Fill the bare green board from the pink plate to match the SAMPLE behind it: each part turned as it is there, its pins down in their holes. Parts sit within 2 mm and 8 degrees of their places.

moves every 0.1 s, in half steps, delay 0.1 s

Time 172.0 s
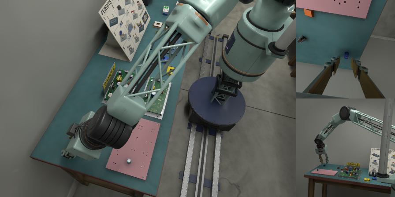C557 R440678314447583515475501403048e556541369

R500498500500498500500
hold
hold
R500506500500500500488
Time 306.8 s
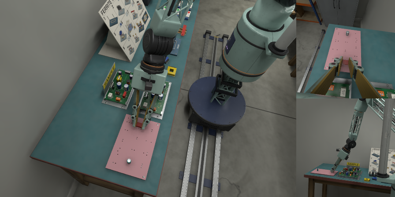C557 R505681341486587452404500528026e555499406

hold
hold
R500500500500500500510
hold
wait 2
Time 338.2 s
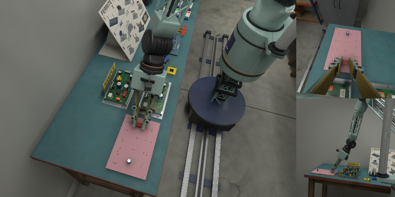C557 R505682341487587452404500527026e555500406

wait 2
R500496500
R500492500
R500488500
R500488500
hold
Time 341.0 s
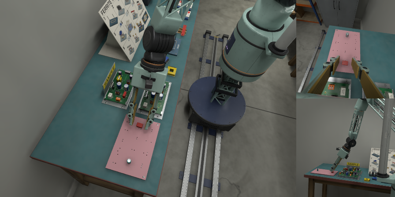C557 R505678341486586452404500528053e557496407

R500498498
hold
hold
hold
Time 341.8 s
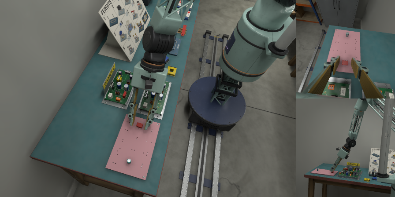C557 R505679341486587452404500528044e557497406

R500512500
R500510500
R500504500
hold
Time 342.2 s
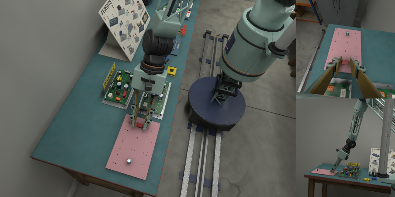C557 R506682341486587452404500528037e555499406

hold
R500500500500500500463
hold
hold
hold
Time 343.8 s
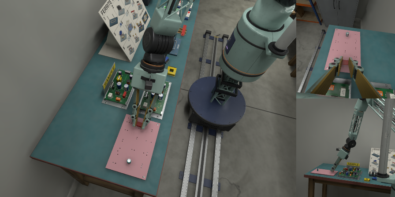C557 R505680341486587452404500528026e556498406

R500512500
R500512500
R500508500
hold
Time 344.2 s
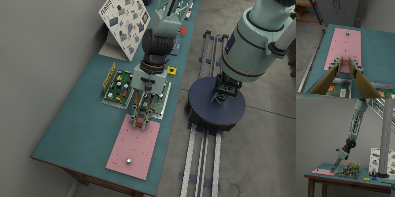C557 R505681341486587452404500528026e555499406

R500502500
hold
hold
R500500500500500500510
hold
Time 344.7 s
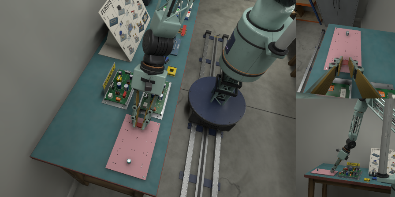C557 R505682341486586452404500528026e555499406

hold
hold
hold
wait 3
R500492500500500500517
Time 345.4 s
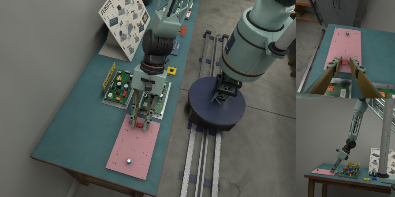C557 R505682341486586452404500528036e555499406

R500484500
R500478500
R500478500
R500486500
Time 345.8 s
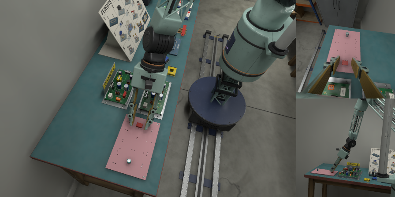C557 R505679341486586452404500528053e556497406

R500492500
hold
R500500500500498500500
hold
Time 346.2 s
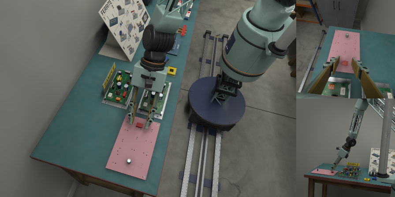C557 R505677341486587452404500528053e557496407

hold
hold
R500508500500500500484
R500516500
R500520500
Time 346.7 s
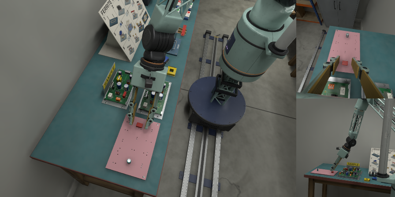C557 R505678341486587452404500527053e557496407

R500516500
R500512500
R500510500
hold
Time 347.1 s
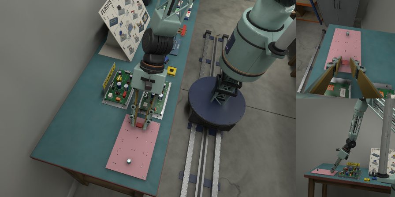C557 R505681341486587452404500527037e555499406

hold
hold
R500500500500500500463
hold
hold
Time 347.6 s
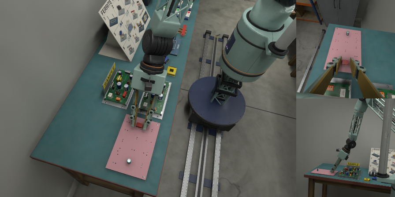C557 R505682341486587452404500527037e555499406

hold
hold
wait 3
R500496500
R500492500
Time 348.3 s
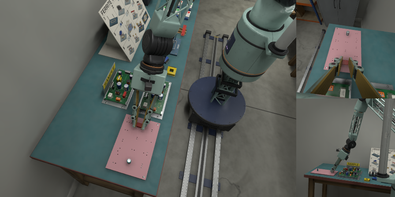C557 R505682341486587452404500527026e555499406

R500488500
R500488500
hold
R500500500500502500500
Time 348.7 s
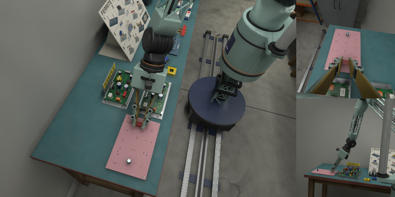C557 R505679341486586452404500527026e556498406

R500508500
R502510500
R500510500
R500510500
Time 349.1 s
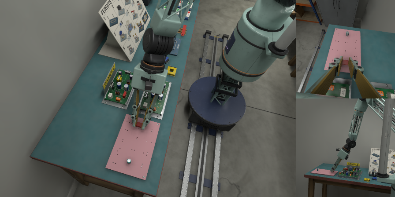C557 R505681341486586452404500528026e556498406

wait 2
R500500500
hold
R500500500500500500510
hold
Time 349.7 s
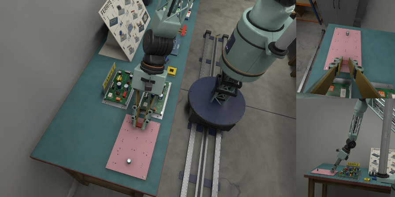C557 R505682341486586452404500528026e555499406

hold
hold
hold
hold
R500494500500500500517
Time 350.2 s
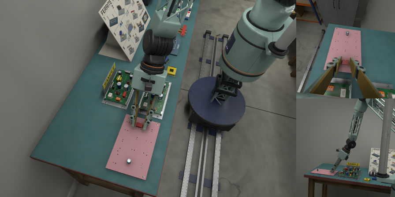C557 R505682341486587452404500528036e555499406

R500486500
R500480500
R500482500
R500486500
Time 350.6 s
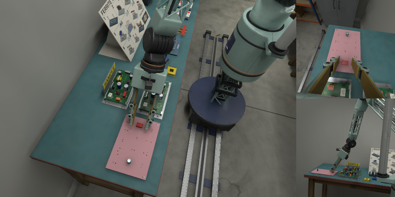C557 R505679341486586452404500528053e556498406

R500490500
hold
hold
hold
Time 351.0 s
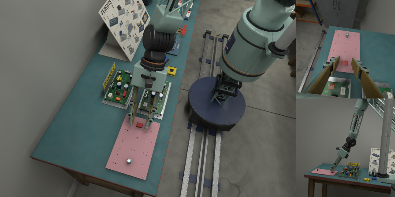C557 R505677341486587452404500528053e557496407

R500508500500500500484
R500516500
R500520500
R500516500
R500512500
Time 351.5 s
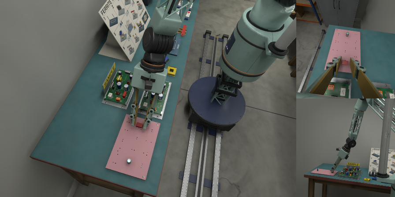C557 R505680341486587452404500528037e556498406

R500510500
hold
hold
hold
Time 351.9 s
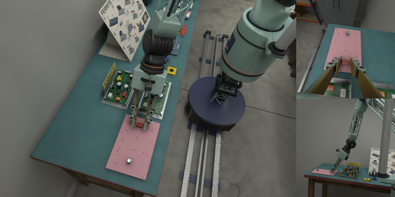C557 R505682341486587452404500528037e555499406

R500500500500500500463
hold
hold
hold
hold
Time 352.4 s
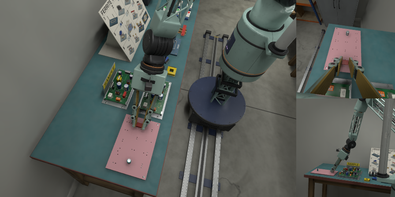C557 R505682341486587452404500528026e555499406

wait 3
R500496500
R500492500
R500488500
R500490500
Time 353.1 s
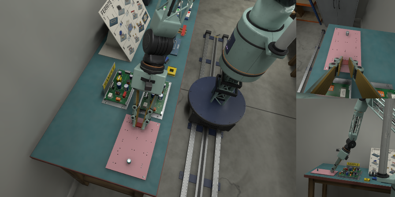C557 R505681341486586452404500528026e556499406

R500494500
hold
R500506500
R500510500
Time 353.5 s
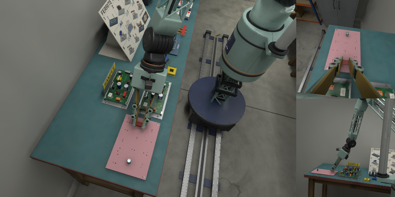C557 R505679341486587452404500528026e556498406

R500512500
R502508500
R500506500
R500502500
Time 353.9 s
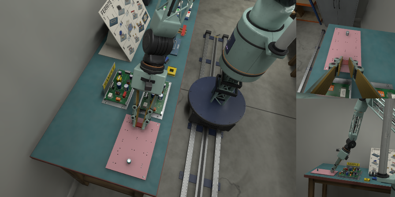C557 R505681341486586452404500528026e555499406

hold
hold
R500500500500500500510
hold
hold
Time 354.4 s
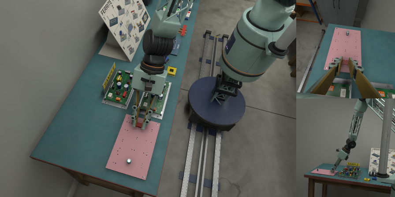C557 R505682341486587452404500528026e555499406

hold
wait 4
R500494500500500500517
R500486500
R500480500
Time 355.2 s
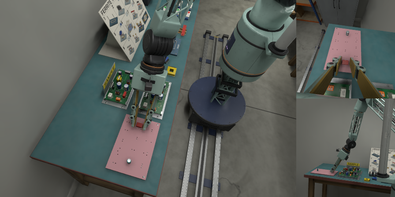C557 R505681341486587452404500528036e555499406

R500482500
R500486500
R500490500
hold
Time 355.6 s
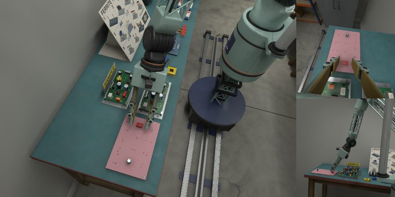C557 R505678341486587452404500528053e557496407

hold
hold
R500508500500500500484
R500516500
R500520500
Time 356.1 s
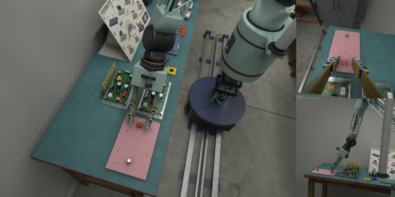C557 R505678341486587452404500528052e557496407

R500516500
R500512500
R500510500
hold
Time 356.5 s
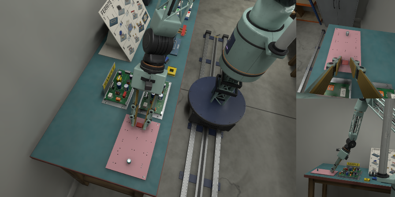C557 R505681341486587452404500528037e556499406

hold
hold
R500500500500500500463
hold
hold
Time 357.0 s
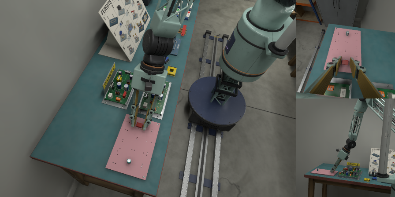C557 R505682341486587452404500528037e555499406

hold
hold
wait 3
R500496500
R500492500
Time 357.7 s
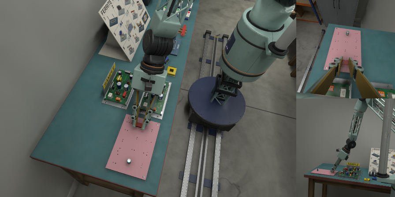C557 R505682341486587452404500528026e555499406

R500488500
R500490500
R500494500
hold
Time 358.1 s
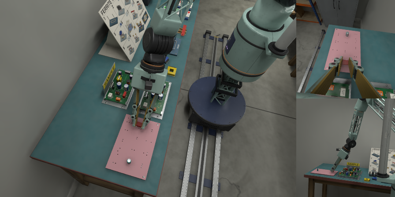C557 R505680341486587452404500528026e556498406

R500506500
R500510500
R500512500
R500508500
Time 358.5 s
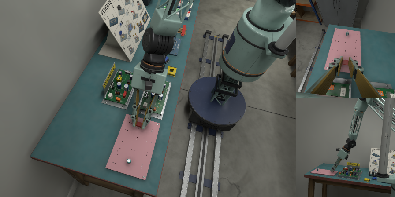C557 R505681341486587452404500528026e556498406

R500504500
R500502500
hold
hold
R500500500500500500510
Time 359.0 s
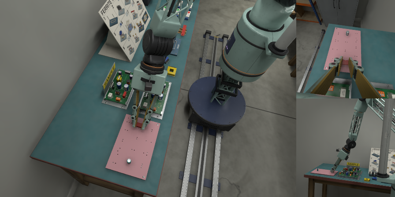C557 R505682341486587452404500528026e555499406

hold
hold
hold
hold
hold
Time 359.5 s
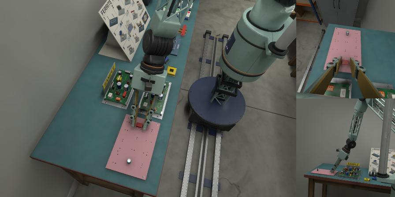C557 R505682341486587452404500528036e555499406

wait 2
R500494500500500500517
R500486500
R500480500
R500482500
R500486500
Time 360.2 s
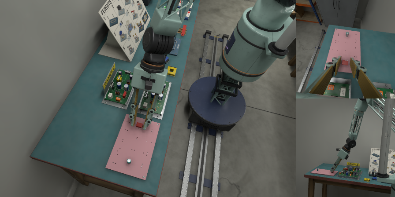C557 R505679341486586452404500528046e556498406

R500490500
hold
hold
hold
